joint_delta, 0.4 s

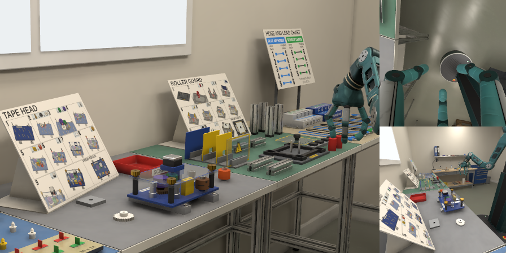R joints 47 10 115 27 -94 144, 372 -244 1033, 0 0 -100, -100 3 0, 67, tips 0 -42 152, 36 21 152, -37 21 152. Torso joints 835. Base. Camera -614 1397 1401, 70 -69 -19, -70 -71 3

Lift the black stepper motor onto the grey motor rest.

R495500501497500503501t500499500i500500500m500500500 B570506605
